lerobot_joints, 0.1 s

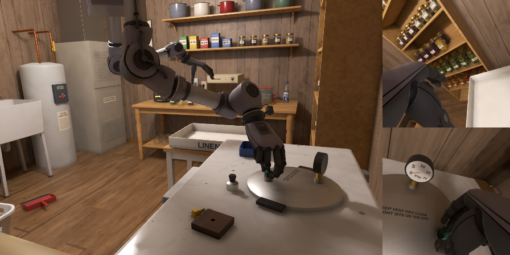R joints -11 16 80 -22 -72 102, 309 -491 909, 1 1 -100, -2 -100 -1, 29, tips 15 25 124, 22 69 125, 5 68 125, -11 40 66, -27 37 59. L joints -6 19 115 22 -58 -7, 487 328 1105, 22 1 -98, -95 24 -21, 96, tips 15 12 123, 26 -105 124, 5 -106 125, -16 -106 122, -40 -102 103. Torso joints 715. Base. Camera -149 -1054 1210, 36 90 -24, 92 -38 -3
{"right_j1.pos": -11.0, "right_j2.pos": 15.6, "right_j3.pos": 79.6, "right_j4.pos": -22.3, "right_j5.pos": -71.8, "right_j6.pos": 101.5, "right_grip.pos": 30, "right_thumb_x.pos": 15.2, "right_thumb_y.pos": 25.0, "right_thumb_z.pos": 124.4, "right_index_x.pos": 22.4, "right_index_y.pos": 68.8, "right_index_z.pos": 125.2, "right_middle_x.pos": 5.0, "right_middle_y.pos": 68.4, "right_middle_z.pos": 125.4, "right_ring_x.pos": -11.3, "right_ring_y.pos": 40.4, "right_ring_z.pos": 65.8, "right_little_x.pos": -27.0, "right_little_y.pos": 37.4, "right_little_z.pos": 59.2, "left_j1.pos": -5.8, "left_j2.pos": 19.3, "left_j3.pos": 114.6, "left_j4.pos": 22.0, "left_j5.pos": -58.1, "left_j6.pos": -6.7, "left_grip.pos": 100, "left_thumb_x.pos": 15.0, "left_thumb_y.pos": 12.0, "left_thumb_z.pos": 123.1, "left_index_x.pos": 25.9, "left_index_y.pos": -105.4, "left_index_z.pos": 124.4, "left_middle_x.pos": 5.0, "left_middle_y.pos": -106.2, "left_middle_z.pos": 125.3, "left_ring_x.pos": -16.1, "left_ring_y.pos": -106.3, "left_ring_z.pos": 121.7, "left_little_x.pos": -39.7, "left_little_y.pos": -102.0, "left_little_z.pos": 103.2, "t1.pos": 715.1, "forward.pos": 0.0, "left.pos": 0.0, "turn_left.pos": 0.0}

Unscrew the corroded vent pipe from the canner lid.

{"right_j1.pos": -1.4, "right_j2.pos": 14.6, "right_j3.pos": 71.2, "right_j4.pos": -17.7, "right_j5.pos": -88.3, "right_j6.pos": 121.3, "right_grip.pos": 30, "right_thumb_x.pos": 15.3, "right_thumb_y.pos": 25.1, "right_thumb_z.pos": 124.4, "right_index_x.pos": 22.6, "right_index_y.pos": 69.5, "right_index_z.pos": 125.2, "right_middle_x.pos": 5.0, "right_middle_y.pos": 68.8, "right_middle_z.pos": 125.4, "right_ring_x.pos": -11.5, "right_ring_y.pos": 40.3, "right_ring_z.pos": 65.3, "right_little_x.pos": -27.5, "right_little_y.pos": 38.1, "right_little_z.pos": 58.8, "left_j1.pos": -5.8, "left_j2.pos": 19.3, "left_j3.pos": 114.6, "left_j4.pos": 22.1, "left_j5.pos": -58.1, "left_j6.pos": -6.7, "left_grip.pos": 100, "left_thumb_x.pos": 15.0, "left_thumb_y.pos": 11.9, "left_thumb_z.pos": 123.1, "left_index_x.pos": 25.9, "left_index_y.pos": -105.4, "left_index_z.pos": 124.4, "left_middle_x.pos": 5.0, "left_middle_y.pos": -106.2, "left_middle_z.pos": 125.3, "left_ring_x.pos": -16.1, "left_ring_y.pos": -106.3, "left_ring_z.pos": 121.7, "left_little_x.pos": -39.7, "left_little_y.pos": -102.0, "left_little_z.pos": 103.2, "t1.pos": 715.1, "forward.pos": 0.0, "left.pos": 0.0, "turn_left.pos": 0.0}
